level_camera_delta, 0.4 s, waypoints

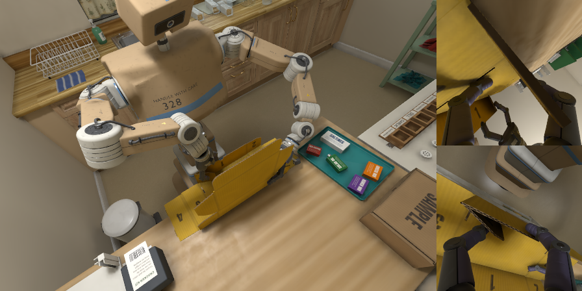R -110 698 402, 8 99 15, 46 -17 87, 56, tips 0 -37 146, 0 35 147. L 110 726 368, -64 52 -57, 30 -52 -80, 56, tips 0 37 146, 0 -36 146. Base. Camera 1609, -9 80 60, 99 12 0

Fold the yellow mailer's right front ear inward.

R504500504500512500484t500507499i500491499 L500506501500500499511t500499501i500487501 B500500500
